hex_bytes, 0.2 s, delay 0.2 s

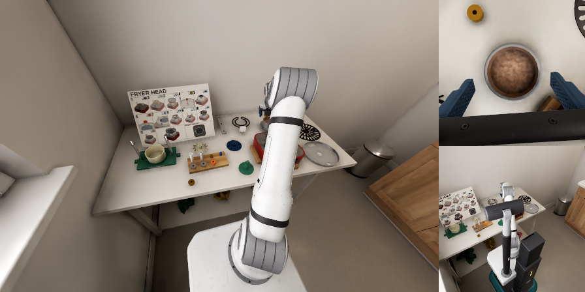R 307 522 746, 22 93 30, 80 0 -59, 104. Base. Head -14 46. Camera 608, 0 72 70, 100 0 0

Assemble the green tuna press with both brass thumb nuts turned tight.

8087FD8BE8008008000EA800800800800800
